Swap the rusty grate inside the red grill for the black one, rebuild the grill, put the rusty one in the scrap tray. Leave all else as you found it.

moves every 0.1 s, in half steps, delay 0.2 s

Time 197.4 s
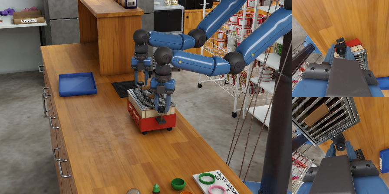C524 R494677695500600500401500514036e563630734 L516677623500600500407500536036e591633646

R502500501500618500500 L500498500500620500500
R500498500500618500500 L502500501498618499500
R500498500500620500500 L502500501498618499500
R500498500500620500500 L502500501500618500500
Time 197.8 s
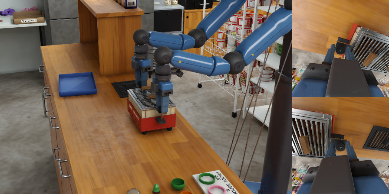C524 R494677694500600500449500586036e563630734 L516677623500600500470500595036e591633646

R502500501500618500500 L500500500500620500500
R500500500500618500500 L500500500500618500500
R500500500499618502500 L500498500500618500500
R500498500499618502500 L500498500500618500500
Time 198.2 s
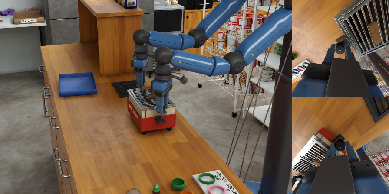C524 R494677694500600500546500589036e562629733 L516677623500600500564500576036e591633646

R502500501500618500500 L502498501500618500500
R502498501500618500500 L502500501500620500500
R500500500500618500500 L500500500500618500500
R500500500500618500500 L500500500500618500500
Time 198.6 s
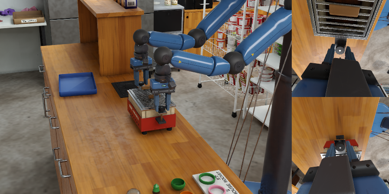C524 R494677694500600500595500531036e562630733 L516677623500600500600500509036e591633646

R500500500499610502500 L500498500500610500500
R502500501499570502500 L502500501500568500500
L502498501499524502500
R500498500
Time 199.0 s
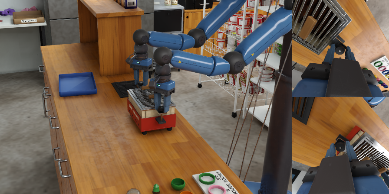C524 R494677694500600500585500447036e562630734 L516677623500600500571500429036e591633646

R500498500500500500500 L500500500500500500500
hold
hold
R500500500500498500464 L500498500500498500464
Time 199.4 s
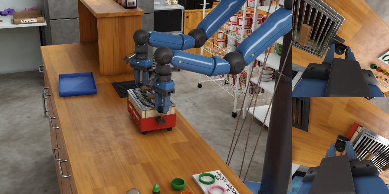C524 R494677695500600500578500438036e563630734 L516677624500600500563500422036e591633646

R500498500500494500500 L502498501500494500500
R502498501500484500500 L502498501500484500500
R503498499500466500500 L502500501500468500500
R503498499500432500500 L500500500500432500500
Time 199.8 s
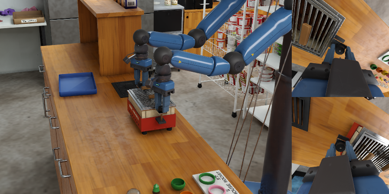C524 R493677694500600500579500439029e562630734 L516677623500600500564500423036e591633646

R503498499500400500500 L502498501500398500500
R503498499500384500500 L503498499500386500500
R503498499500382500500 L503498499500384500500
R503498499500382500500 L503498499500380500500
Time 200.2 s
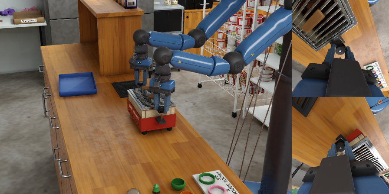C524 R493677695500600500600500494028e562630734 L516677624500600500596500473029e591633646

R503498499500382500500 L503498499500380500500
R503498499500382500500 L503498499500382500500
R504498500500380500500 L503498499500382500500
R504498500500380500500 L503498499500382500500
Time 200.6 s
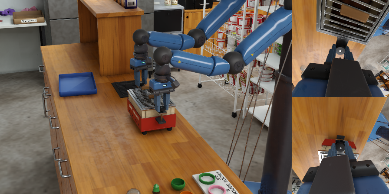C524 R493677694500600500575500566028e562630734 L516677624500600500587500549029e591633646

R504498500500380500500 L503498499500380500500
R504498500500382500500 L504498500500380500500
R504498500500382500500 L504498500500382500500
R503498502500382500500 L504498500500382500500
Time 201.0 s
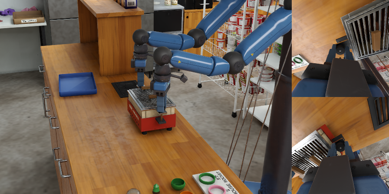C524 R493677694500600500494500600028e562630734 L516677624500600500516500599029e591633646

R503498502500382500500 L504498500500382500500
R503498502500382500500 L504498500500382500500
R503498502500382500500 L504498500500382500500
R503498502500380500500 L504496500500380500500
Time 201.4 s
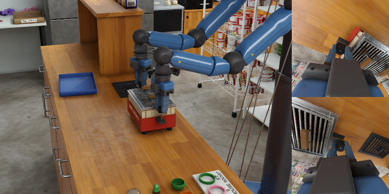C524 R493677694500600500419500558028e562630734 L516677623500600500433500575029e591633646

R503498502500380500500 L504496500500380500500
R503496502500382500500 L504496500500382500500
R503496502500382500500 L503496502500382500500
R503496502500382500500 L502496501500382500500
